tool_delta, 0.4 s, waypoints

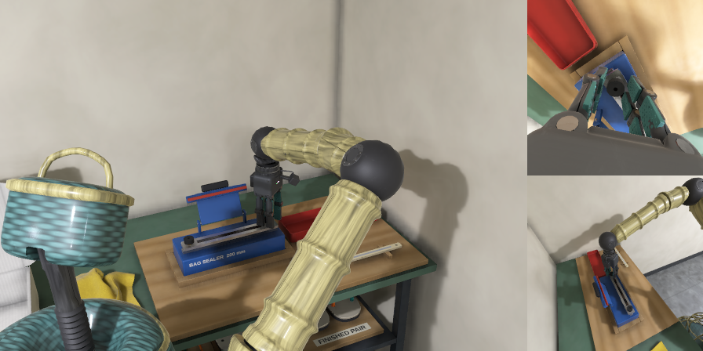R -13 824 1314, -1 100 1, -44 0 -90, 36. Camera 1777, -2 47 89, 100 3 0

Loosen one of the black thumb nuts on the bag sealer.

R499500500500501500478
